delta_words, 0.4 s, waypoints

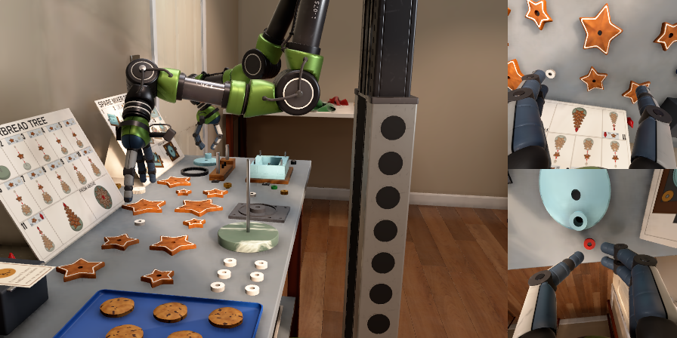R -176 400 1931, -5 100 3, -99 -5 14, 24, tips 0 -21 146, 12 20 147, -12 20 147. L -252 315 1081, 0 100 0, -7 0 -100, 126, tips 0 75 145, 12 -74 147, -12 -74 147. Base. Camera 1302, 0 25 97, 100 -1 0

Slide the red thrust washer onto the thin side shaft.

R right 3 down 33 near 1 tipnear 2 cw 1 tipright 3 open 1t500500500i500500500m500500500 L right 0m500500500 B500500500
